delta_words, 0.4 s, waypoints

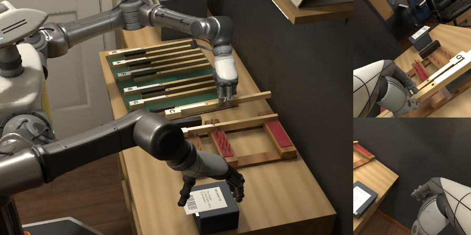R 62 866 806, 0 100 0, 97 0 23, 104, tips 9 -10 133, 25 112 135, 7 113 135, -11 113 131. L 139 1035 1380, 2 100 -2, -22 2 98, 7, tips 17 -40 134, 26 -64 136, 6 -64 135, -11 -47 60. Base. Camera 1152, -1 63 78, 100 1 0

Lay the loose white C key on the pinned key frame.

R up 1 away 1 tipaway 0 L right 15 down 7 near 25 tipnear 1 tipright 1 close 7t500484494i498510497m500506498r500501500 B500500500
